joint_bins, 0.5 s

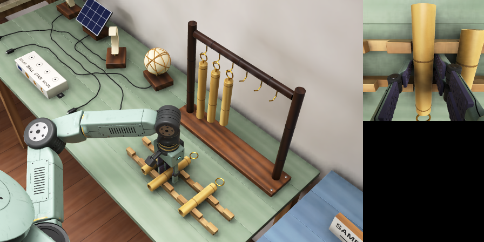R joints -51 104 75 108 72 99 132, 675 -41 27, 0 0 -100, 22 98 0, 38. Torso joints 425. Camera 35 -533 1141, 56 39 -73, 58 -82 0

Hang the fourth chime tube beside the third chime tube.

128 128 128 128 128 128 128 41 128
